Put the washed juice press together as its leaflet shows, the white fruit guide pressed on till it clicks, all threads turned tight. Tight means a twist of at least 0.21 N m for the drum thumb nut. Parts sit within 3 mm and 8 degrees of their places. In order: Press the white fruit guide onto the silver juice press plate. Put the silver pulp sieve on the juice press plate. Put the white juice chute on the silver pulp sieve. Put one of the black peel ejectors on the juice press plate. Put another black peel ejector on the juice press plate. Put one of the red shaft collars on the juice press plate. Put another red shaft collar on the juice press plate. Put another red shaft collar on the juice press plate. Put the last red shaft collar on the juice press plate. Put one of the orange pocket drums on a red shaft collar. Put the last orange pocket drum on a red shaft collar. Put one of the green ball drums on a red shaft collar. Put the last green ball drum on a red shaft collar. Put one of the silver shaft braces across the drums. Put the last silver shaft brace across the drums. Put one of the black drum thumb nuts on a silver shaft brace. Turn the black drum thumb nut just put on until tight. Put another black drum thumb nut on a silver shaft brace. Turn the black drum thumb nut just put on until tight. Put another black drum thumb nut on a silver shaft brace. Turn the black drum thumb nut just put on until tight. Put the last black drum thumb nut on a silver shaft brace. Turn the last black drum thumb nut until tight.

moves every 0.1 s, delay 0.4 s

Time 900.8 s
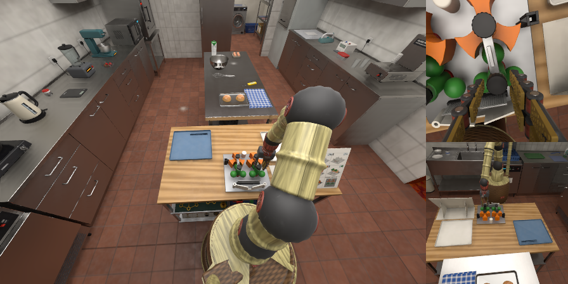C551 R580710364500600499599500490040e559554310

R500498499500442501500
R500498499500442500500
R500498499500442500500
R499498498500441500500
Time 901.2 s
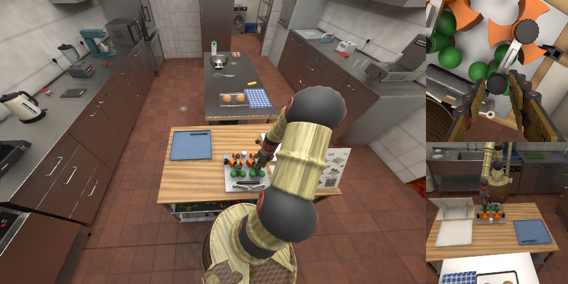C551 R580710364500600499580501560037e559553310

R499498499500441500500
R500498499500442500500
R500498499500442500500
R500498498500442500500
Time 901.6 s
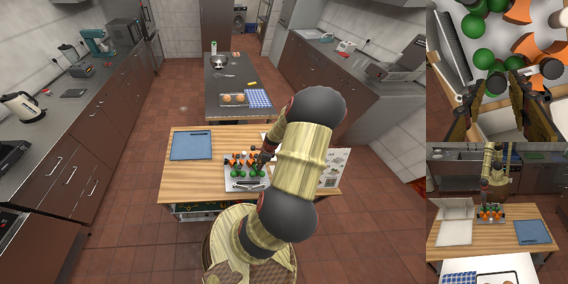C551 R580710364500600499512501599037e559553310

R499498498500442500500
R499498499500442500500
R500499499500442500500
R500499499500442500500
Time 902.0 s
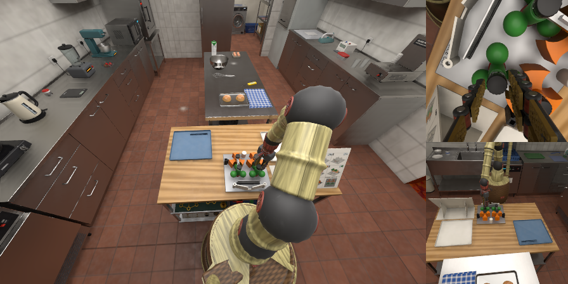C551 R580710364500600499436501577037e559553310

R500499499500442500500
R499498499500442500500
R499498499500442500500
R500498498500442500500
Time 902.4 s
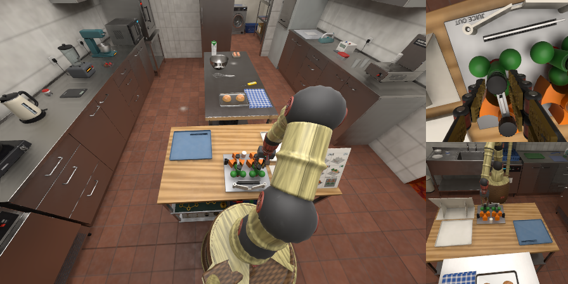C551 R580710364500600499400500507037e559553310

R500498498500441500500
R500498499500441500500
R499498499500442500500
R499499499500442500500
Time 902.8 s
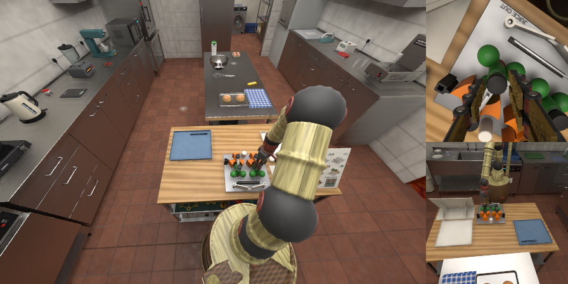C551 R580710364500600499426499433037e559553310

R499499498500442500500
R500498499500442500500
R500498499500454500500
R500498499500475500500
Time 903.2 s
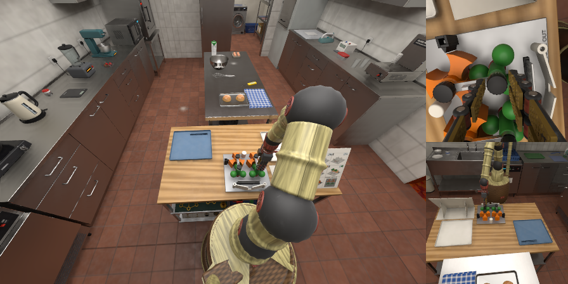C551 R580710364500600499498499400037e559553310

hold
hold
hold
hold
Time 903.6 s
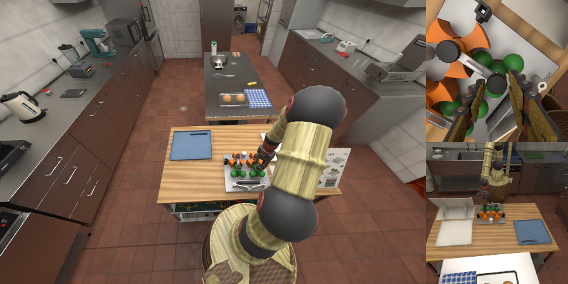C551 R580710364500600499567499426037e559553310

R499499498500500500463
hold
hold
R500498499
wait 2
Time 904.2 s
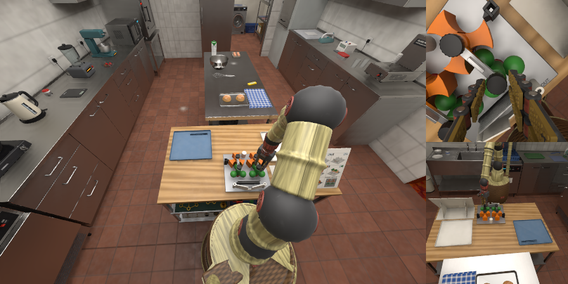C551 R580710364500600499572499431037e559553310

hold
hold
R500498499501504500500
R500498499501523500500
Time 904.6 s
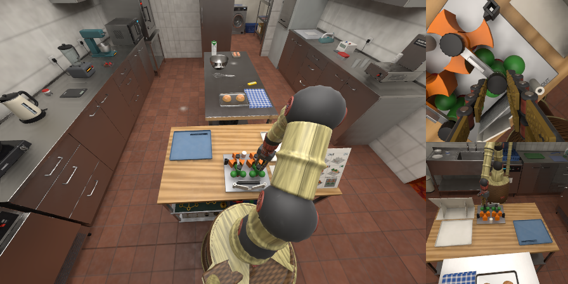C551 R580710364500600499572499431030e559553310

R500498499500544500500
R500498499500556500500
R500498499500558500500
R500498498500558499500
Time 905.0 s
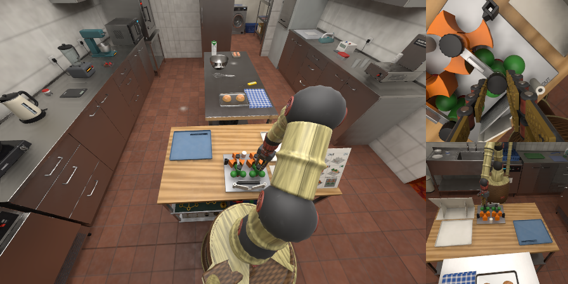C551 R580710364500600499569499428030e559553310

R500498498500558499500
R500498498500558500500
R500498498500558500500
R500498498500558500500
